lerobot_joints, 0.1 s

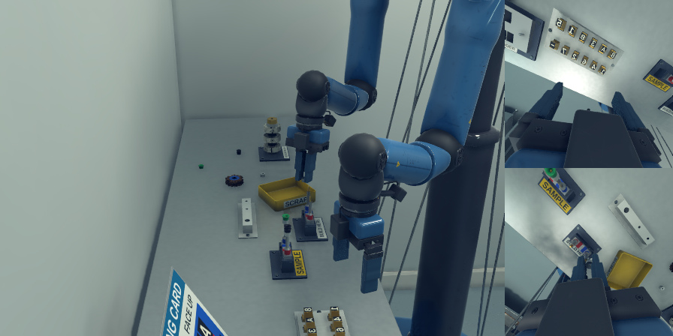R joints -39 0 116 0 -105 -1, 372 22 144, 13 11 -98, 64 -77 0, 14. L joints 29 13 101 0 -114 -29, 451 420 149, 0 0 -100, 0 -100 0, 94. Torso joints 841. Base. Camera 886 1144 735, -29 -86 -42, -94 33 -2
{"right_j1.pos": -39.1, "right_j2.pos": -0.3, "right_j3.pos": 115.5, "right_j4.pos": 0.1, "right_j5.pos": -105.2, "right_j6.pos": -0.6, "right_grip.pos": 15, "left_j1.pos": 28.9, "left_j2.pos": 12.9, "left_j3.pos": 100.6, "left_j4.pos": 0.0, "left_j5.pos": -113.5, "left_j6.pos": -28.9, "left_grip.pos": 100, "t1.pos": 840.7, "forward.pos": 0.0, "left.pos": 0.0, "turn_left.pos": 0.0}

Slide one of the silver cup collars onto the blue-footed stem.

{"right_j1.pos": -40.4, "right_j2.pos": -1.2, "right_j3.pos": 116.0, "right_j4.pos": 0.0, "right_j5.pos": -104.8, "right_j6.pos": 0.2, "right_grip.pos": 0, "left_j1.pos": 28.9, "left_j2.pos": 12.9, "left_j3.pos": 100.5, "left_j4.pos": 0.0, "left_j5.pos": -113.5, "left_j6.pos": -28.9, "left_grip.pos": 100, "t1.pos": 840.7, "forward.pos": -0.1, "left.pos": 0.0, "turn_left.pos": 0.0}
